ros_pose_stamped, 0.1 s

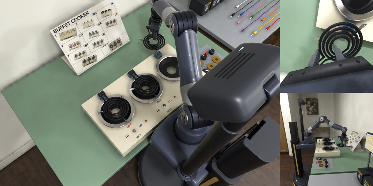R 594 -280 143, 0 0 -100, -52 85 0, 46. Base. Camera -62 429 1118, 37 -33 -87, -66 -75 0
pose: {position: {x: 0.5939, y: -0.2804, z: 0.1429}, orientation: {x: -0.272, y: 0.962, z: 0.001, w: 0.001}}
gripper: {position: 0.0462}
base: {forward: 0.0000, left: 0.0000, turn_left: 0.000}

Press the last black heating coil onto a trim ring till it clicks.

pose: {position: {x: 0.5406, y: -0.2682, z: 0.1507}, orientation: {x: -0.359, y: 0.933, z: 0.005, w: -0.002}}
gripper: {position: 0.0360}
base: {forward: 0.0001, left: 0.0001, turn_left: 0.000}
